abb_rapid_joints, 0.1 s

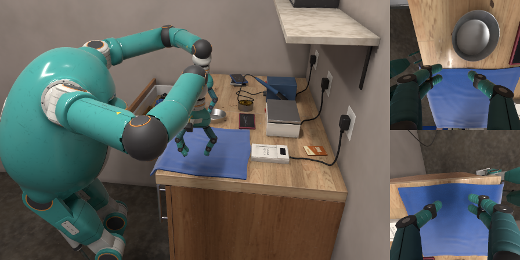R joints 91 76 -55 124 97 -96 -94, 413 -219 219, 1 -1 -100, -96 29 -1, 49, tips 0 -33 145, 12 32 147, -12 32 147. L joints 107 55 -72 105 -82 90 53, 469 94 215, -2 -3 -100, 94 -35 0, 48, tips 0 33 146, 12 -32 147, -12 -32 147. Torso joints 423. Base. Camera 322 -1080 757, 9 88 -47, 99 -11 -1
T_ROB_R: MoveAbsJ [91.2,76.3,-55.4,123.7,97.1,-95.9,-93.6], vmax, fine, tool0;
T_ROB_R: g_MoveTo 48.6;
T_ROB_R: Set_thumb [0.0,-33.3,145.3];
T_ROB_R: Set_index [11.5,32.4,147.1];
T_ROB_R: Set_middle [-11.5,32.4,147.1];
T_ROB_L: MoveAbsJ [107.5,55.4,-71.7,105.1,-81.8,89.8,52.9], vmax, fine, tool0;
T_ROB_L: g_MoveTo 47.9;
T_ROB_L: Set_thumb [0.0,33.2,145.7];
T_ROB_L: Set_index [11.5,-31.8,146.9];
T_ROB_L: Set_middle [-11.5,-31.9,146.9];
Set_torso [423.4];
Set_base [0.0,0.0,0.0];

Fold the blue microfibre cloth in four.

T_ROB_R: MoveAbsJ [91.5,76.4,-55.1,123.9,97.4,-96.1,-93.4], vmax, fine, tool0;
T_ROB_R: g_MoveTo 48.2;
T_ROB_R: Set_thumb [0.0,-33.3,145.2];
T_ROB_R: Set_index [11.5,32.3,147.1];
T_ROB_R: Set_middle [-11.5,32.3,147.1];
T_ROB_L: MoveAbsJ [110.4,48.6,-73.1,98.9,-82.4,90.4,56.6], vmax, fine, tool0;
T_ROB_L: g_MoveTo 48.2;
T_ROB_L: Set_thumb [0.0,32.6,145.5];
T_ROB_L: Set_index [11.5,-31.5,146.6];
T_ROB_L: Set_middle [-11.5,-31.5,146.7];
Set_torso [421.8];
